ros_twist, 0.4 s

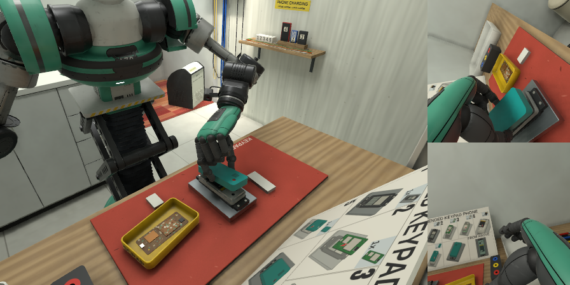R 406 -344 274, 51 66 -55, 86 -39 33, 96, tips 15 -12 123, 21 106 124, 4 106 125, -13 107 122, -28 104 102. L 544 16 75, 45 -8 -89, -7 99 -12, 28, tips 14 -15 124, 14 -72 126, 6 -45 63, -10 -43 56, -22 -42 51. Base. Camera 871 -253 425, -66 51 -55, 61 79 0

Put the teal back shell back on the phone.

right_twist: {linear: {x: 0.000, y: 0.000, z: 0.000}, angular: {x: 0.00, y: 0.00, z: 0.00}}
right_gripper: {position: 0.096}
right_thumb: {thumb_x: 0.000, thumb_y: 0.000, thumb_z: 0.000}
right_index: {index_x: 0.000, index_y: 0.000, index_z: 0.000}
right_middle: {middle_x: 0.000, middle_y: 0.000, middle_z: 0.000}
right_ring: {ring_x: 0.000, ring_y: 0.000, ring_z: 0.000}
right_little: {little_x: 0.000, little_y: 0.000, little_z: 0.000}
left_twist: {linear: {x: 0.001, y: 0.000, z: -0.011}, angular: {x: -0.03, y: 0.03, z: 0.00}}
left_gripper: {position: 0.013}
left_thumb: {thumb_x: 0.000, thumb_y: 0.000, thumb_z: 0.000}
left_index: {index_x: 0.000, index_y: 0.000, index_z: 0.000}
left_middle: {middle_x: 0.000, middle_y: 0.000, middle_z: 0.000}
left_ring: {ring_x: 0.000, ring_y: 0.000, ring_z: 0.000}
left_little: {little_x: 0.000, little_y: 0.000, little_z: 0.000}
cmd_vel: {linear: {x: 0.000, y: 0.000}, angular: {z: 0.000}}
